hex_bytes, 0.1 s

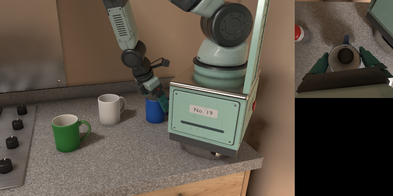R 43 409 903, 38 89 24, 53 0 -85, 94. Camera 1389, 0 40 92, 100 -1 0

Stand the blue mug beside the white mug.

8008008008008008004CE
